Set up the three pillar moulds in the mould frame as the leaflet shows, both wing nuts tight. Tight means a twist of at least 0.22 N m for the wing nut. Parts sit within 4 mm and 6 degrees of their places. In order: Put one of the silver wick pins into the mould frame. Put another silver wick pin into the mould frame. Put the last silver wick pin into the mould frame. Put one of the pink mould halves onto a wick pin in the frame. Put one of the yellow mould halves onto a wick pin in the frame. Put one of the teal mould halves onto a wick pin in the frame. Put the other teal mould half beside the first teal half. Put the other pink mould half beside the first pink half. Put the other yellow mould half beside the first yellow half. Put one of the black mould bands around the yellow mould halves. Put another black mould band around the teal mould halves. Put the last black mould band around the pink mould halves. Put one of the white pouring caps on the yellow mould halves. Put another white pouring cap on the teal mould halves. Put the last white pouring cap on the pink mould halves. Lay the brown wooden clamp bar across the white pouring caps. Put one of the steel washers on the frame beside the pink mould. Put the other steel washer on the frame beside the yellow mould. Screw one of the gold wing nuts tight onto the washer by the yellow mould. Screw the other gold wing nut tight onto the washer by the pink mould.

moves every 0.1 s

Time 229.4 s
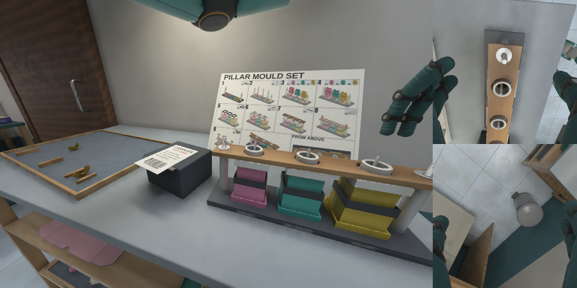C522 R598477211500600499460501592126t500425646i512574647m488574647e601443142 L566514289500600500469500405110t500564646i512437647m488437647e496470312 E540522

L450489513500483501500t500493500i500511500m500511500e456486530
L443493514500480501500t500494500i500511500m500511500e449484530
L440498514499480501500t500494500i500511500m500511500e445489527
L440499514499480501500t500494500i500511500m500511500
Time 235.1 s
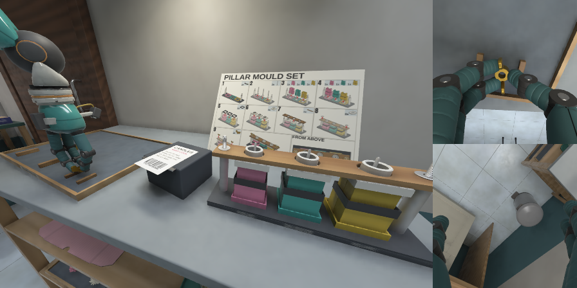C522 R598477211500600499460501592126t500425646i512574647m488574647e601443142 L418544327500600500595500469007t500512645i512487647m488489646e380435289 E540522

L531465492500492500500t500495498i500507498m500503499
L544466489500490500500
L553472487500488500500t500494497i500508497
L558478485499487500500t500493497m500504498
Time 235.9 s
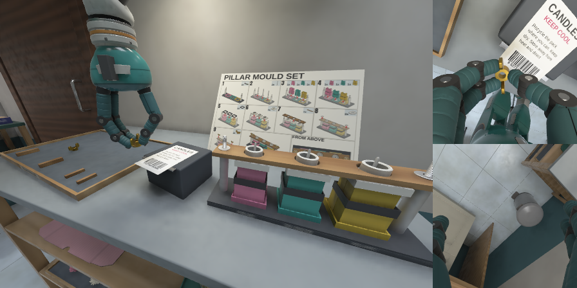C522 R598477211500600499460501592126t500425646i512574647m488574647e601443142 L464523314500600500600500506007t500512645i512488647m488489646e389446307 E540522

L561490485500486500500e553538552
L562491484499485500500e562531546
L562491483499485500500e569525537
L562490483500485499500e572518526
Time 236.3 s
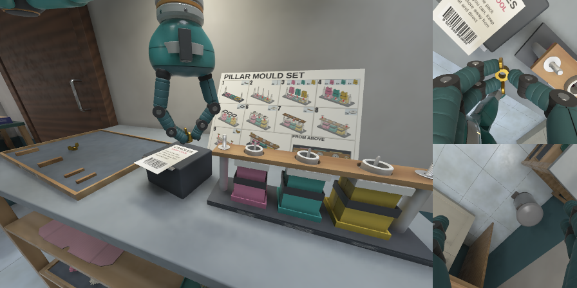C522 R598477211500600499460501592126t500425646i512574647m488574647e601443142 L491518307500600500596500527007t500512645i512488647m488489646e416461327 E540522

L562493483500485500500e573514519
L562494484500485500500e572509511
L562494484500486499500
L562493483500486499500
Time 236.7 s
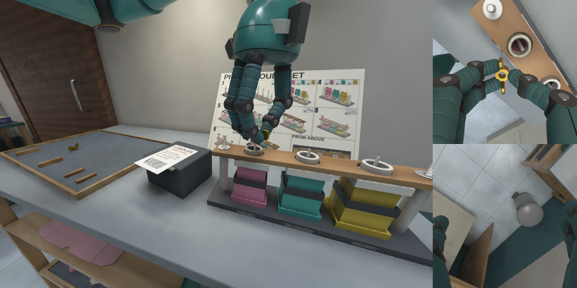C522 R598477211500600499460501592126t500425646i512574647m488574647e601443142 L518515299500600500588500548007t500512645i512488647m488489646e448465332 E540522

L561493483500486500500
L561494484500486500500
L562495484500485499500
L562496484500485499500
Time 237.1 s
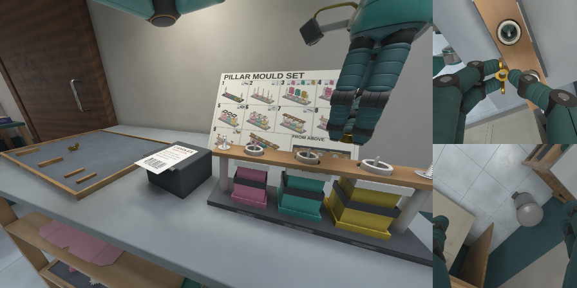C522 R598477211500600499460501592126t500425646i512574647m488574647e601443142 L546512292499600500575501567007t500512645i512488647m488489646e476464325 E540522

L561497484501486499500
L557500485501487499500
L551502487500488499500
L535507492500492499500
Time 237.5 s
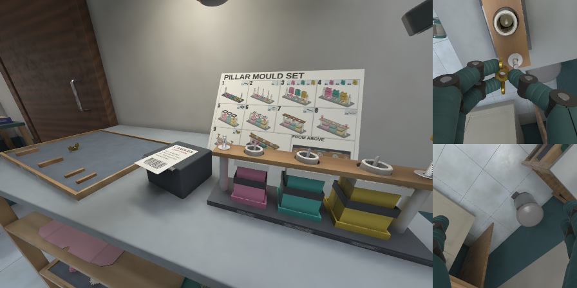C522 R598477211500600499460501592126t500425646i512574647m488574647e601443142 L569512285499600500561501579007t500512645i512488647m488489646e498463310 E540522

L520509496500496499500
L508507500500498499500
L502502501
hold
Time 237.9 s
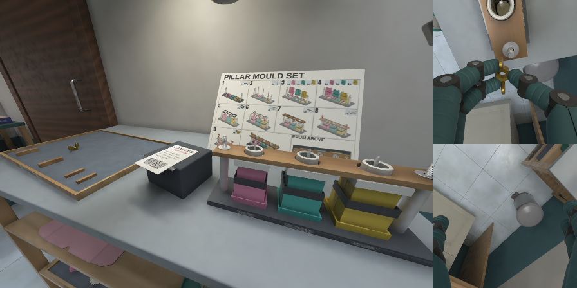C522 R598477211500600499460501592126t500425646i512574647m488574647e601443142 L573514284499600500559500581007t500512645i512488647m488489646e502464306 E540522

L500500500500500499500
hold
hold
L497501506
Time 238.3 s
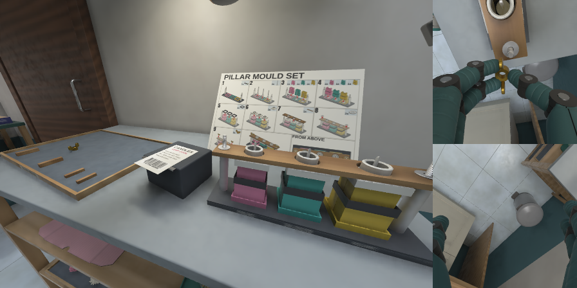C522 R598477211500600499460501592126t500425646i512574647m488574647e601443142 L573515284500600500559500581007t500512645i512488647m488489646e502464306 E540522

L494501511
L494502511
L496502507
L499503504
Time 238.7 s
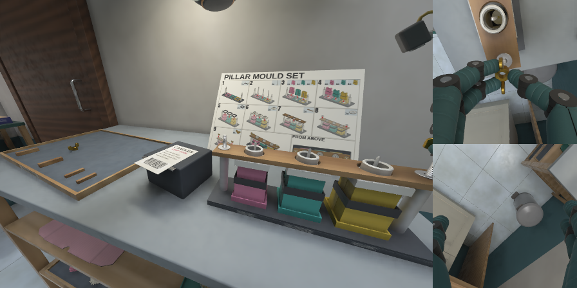C522 R598477211500600499460501592126t500425646i512574647m488574647e601443142 L570515288500600500559500581007t500512645i512488647m488489646e499465309 E540522

L500503501
L500505500
L500505500
hold
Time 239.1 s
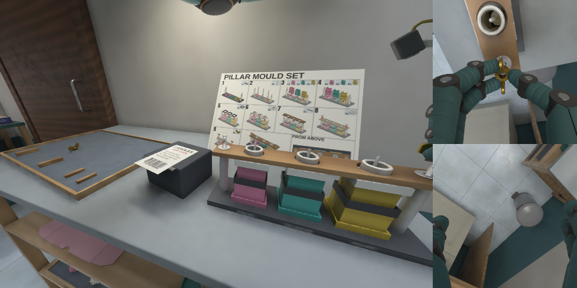C522 R598477211500600499460501592126t500425646i512574647m488574647e601443142 L570517289500600500559500581007t500512645i512488647m488489646e499466309 E540522

hold
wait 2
L500504499
L500508499
L500509499m500504499
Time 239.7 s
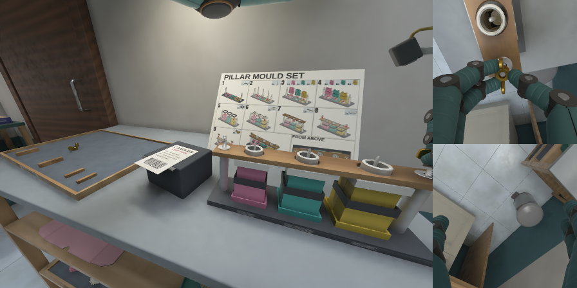C522 R598477211500600499460501592126t500425646i512574647m488574647e601443142 L571520288500600500559500581007t500512645i512488647m488489646e499467309 E540522

L500507500
L500505500
L500503500500501500500
L500502499500507500500
